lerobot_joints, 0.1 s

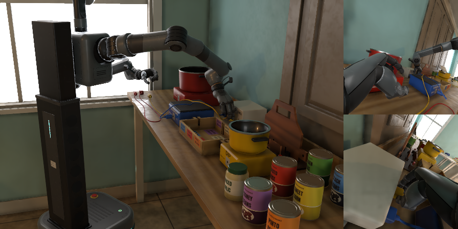R joints 79 92 -111 78 -106 78 -42, 436 -624 46, 10 -15 -98, -60 -80 6, 17, tips 14 32 122, 25 67 126, 6 66 125, -14 43 57. L joints 21 27 -27 105 110 -52 -14, 467 -78 140, -45 -81 -37, -65 58 -49, 24, tips 17 -19 123, 26 -74 125, 6 -44 75, -13 -40 66. Torso joints 634. Base. Camera -990 -1451 574, 73 61 -31, 65 -76 1
{"right_j1.pos": 79.3, "right_j2.pos": 91.9, "right_j3.pos": -111.4, "right_j4.pos": 78.5, "right_j5.pos": -106.3, "right_j6.pos": 78.0, "right_j7.pos": -41.9, "right_grip.pos": 18, "right_thumb_x.pos": 13.9, "right_thumb_y.pos": 32.4, "right_thumb_z.pos": 122.4, "right_index_x.pos": 25.3, "right_index_y.pos": 66.6, "right_index_z.pos": 125.9, "right_middle_x.pos": 5.6, "right_middle_y.pos": 65.9, "right_middle_z.pos": 124.7, "right_ring_x.pos": -13.6, "right_ring_y.pos": 42.9, "right_ring_z.pos": 56.6, "left_j1.pos": 20.7, "left_j2.pos": 26.7, "left_j3.pos": -27.0, "left_j4.pos": 104.8, "left_j5.pos": 110.3, "left_j6.pos": -51.9, "left_j7.pos": -14.5, "left_grip.pos": 25, "left_thumb_x.pos": 16.7, "left_thumb_y.pos": -18.6, "left_thumb_z.pos": 123.4, "left_index_x.pos": 26.0, "left_index_y.pos": -73.8, "left_index_z.pos": 124.9, "left_middle_x.pos": 5.6, "left_middle_y.pos": -44.0, "left_middle_z.pos": 74.9, "left_ring_x.pos": -13.1, "left_ring_y.pos": -40.4, "left_ring_z.pos": 66.4, "t1.pos": 634.3, "forward.pos": 0.0, "left.pos": 0.0, "turn_left.pos": 0.0}

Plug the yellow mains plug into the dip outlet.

{"right_j1.pos": 79.1, "right_j2.pos": 91.7, "right_j3.pos": -111.2, "right_j4.pos": 77.6, "right_j5.pos": -106.4, "right_j6.pos": 76.8, "right_j7.pos": -42.8, "right_grip.pos": 2, "right_thumb_x.pos": 23.6, "right_thumb_y.pos": 76.4, "right_thumb_z.pos": 96.8, "right_index_x.pos": 23.1, "right_index_y.pos": 37.2, "right_index_z.pos": 113.8, "right_middle_x.pos": 5.6, "right_middle_y.pos": 41.6, "right_middle_z.pos": 112.1, "right_ring_x.pos": -13.4, "right_ring_y.pos": 42.1, "right_ring_z.pos": 56.0, "left_j1.pos": 20.9, "left_j2.pos": 26.6, "left_j3.pos": -27.1, "left_j4.pos": 104.4, "left_j5.pos": 110.2, "left_j6.pos": -51.9, "left_j7.pos": -14.5, "left_grip.pos": 25, "left_thumb_x.pos": 16.4, "left_thumb_y.pos": -17.9, "left_thumb_z.pos": 123.4, "left_index_x.pos": 26.0, "left_index_y.pos": -73.2, "left_index_z.pos": 124.9, "left_middle_x.pos": 5.6, "left_middle_y.pos": -44.0, "left_middle_z.pos": 75.0, "left_ring_x.pos": -13.2, "left_ring_y.pos": -40.4, "left_ring_z.pos": 66.5, "t1.pos": 634.3, "forward.pos": 0.0, "left.pos": 0.0, "turn_left.pos": 0.0}
